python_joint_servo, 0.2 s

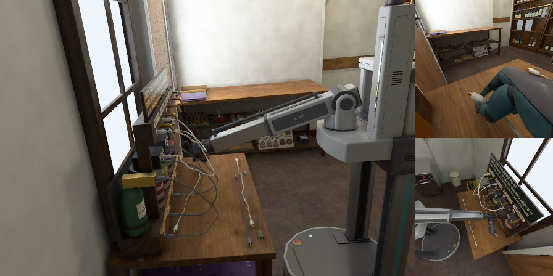R joints 10 71 272 -57 -76 158, 765 -306 44, 44 -50 -75, -73 -68 3, 0, tips 16 34 121, 16 61 122, 7 32 73, -8 28 66, -17 30 58. Torso joints 686. Base. Camera 656 1387 798, 2 -94 -34, -100 1 -8
arm.servo_j([0.172, 1.239, 0.272, -0.994, -1.330, 2.764])
arm.gripper.move(0.000)
arm.move_thumb(0.016, 0.034, 0.121)
arm.move_index(0.016, 0.061, 0.122)
arm.move_middle(0.007, 0.032, 0.073)
arm.move_ring(-0.008, 0.028, 0.066)
arm.move_little(-0.017, 0.030, 0.058)
torso.move(0.686)
base.move(0.000, 0.000, 0.000)

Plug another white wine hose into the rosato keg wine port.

arm.servo_j([0.237, 1.271, 0.236, -0.996, -1.232, 2.654])
arm.move_thumb(0.018, 0.041, 0.119)
arm.move_index(0.017, 0.055, 0.121)
arm.move_middle(0.007, 0.032, 0.071)
arm.move_ring(-0.008, 0.029, 0.063)
arm.move_little(-0.016, 0.030, 0.058)
